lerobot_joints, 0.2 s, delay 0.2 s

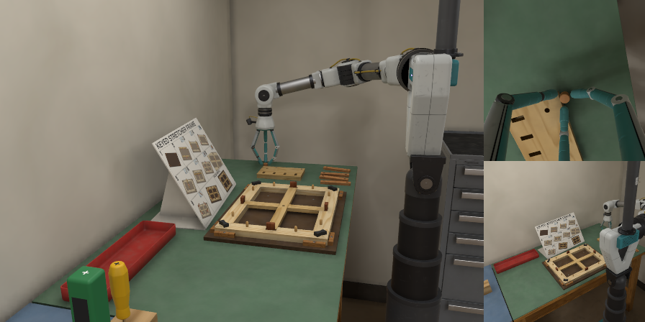R joints 83 59 -96 66 -89 77 -35, 590 -443 34, 0 0 -100, -74 -67 0, 26, tips 0 -19 200, 16 9 199, -17 9 199. Torso joints 416. Base. Camera 163 1333 556, 28 -92 -27, -96 -28 -2
{"j1.pos": 82.6, "j2.pos": 58.8, "j3.pos": -95.7, "j4.pos": 65.9, "j5.pos": -89.0, "j6.pos": 76.8, "j7.pos": -34.7, "grip.pos": 15, "thumb_x.pos": 0.0, "thumb_y.pos": -19.4, "thumb_z.pos": 199.9, "index_x.pos": 16.4, "index_y.pos": 9.5, "index_z.pos": 199.5, "middle_x.pos": -16.8, "middle_y.pos": 9.4, "middle_z.pos": 199.5, "t1.pos": 416.1, "forward.pos": 0.0, "left.pos": 0.0, "turn_left.pos": 0.0}

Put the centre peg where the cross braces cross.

{"j1.pos": 82.1, "j2.pos": 58.6, "j3.pos": -95.8, "j4.pos": 65.6, "j5.pos": -89.0, "j6.pos": 76.1, "j7.pos": -34.8, "grip.pos": 13, "thumb_x.pos": 0.0, "thumb_y.pos": -15.4, "thumb_z.pos": 199.9, "index_x.pos": 14.4, "index_y.pos": 8.5, "index_z.pos": 199.5, "middle_x.pos": -14.5, "middle_y.pos": 8.6, "middle_z.pos": 199.4, "t1.pos": 416.1, "forward.pos": 0.0, "left.pos": -0.2, "turn_left.pos": 0.0}
